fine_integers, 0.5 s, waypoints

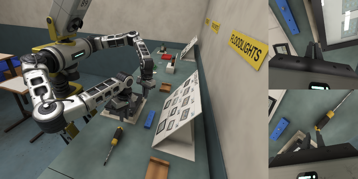R 433 -152 95, 0 0 -100, -57 -82 0, 20. L 483 91 90, 0 0 -100, -86 51 0, 8. Base. Camera 613 -647 566, -23 83 -50, 96 28 4
43255,-15223,9503,29973,-9342,-43,1997,48338,9116,8964,-15465,27324,-13,794,0,0,0

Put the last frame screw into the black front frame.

49658,-8922,8431,31162,-4090,-17,1997,46610,11771,9513,-20066,24221,76,0,-7,1,-1
